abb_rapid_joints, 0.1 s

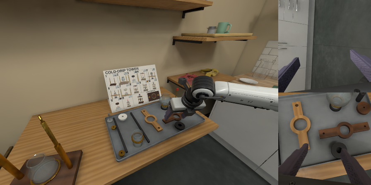R joints 100 81 -97 126 -112 79 65, 456 -380 996, 44 -14 -89, -30 -95 0, 82. L joints -54 5 -25 46 104 -43 -83, -319 -28 602, -19 -84 -50, -20 54 -82, 128. Torso joints 386. Base. Head -24 30. Camera 152 -37 1381, 79 -36 -50, -41 -91 0
T_ROB_R: MoveAbsJ [99.6,80.8,-97.1,126.2,-111.8,78.8,65.2], vmax, fine, tool0;
T_ROB_R: g_MoveTo 82.4;
T_ROB_L: MoveAbsJ [-54.1,4.5,-25.2,45.9,104.3,-43.4,-83.3], vmax, fine, tool0;
T_ROB_L: g_MoveTo 128.0;
Set_torso [386.2];
Set_base [0.0,0.0,0.0];
Set_head [-24.3,29.8];

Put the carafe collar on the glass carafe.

T_ROB_R: MoveAbsJ [97.4,85.2,-97.2,121.4,-112.2,74.1,57.1], vmax, fine, tool0;
Set_head [-24.2,29.9];
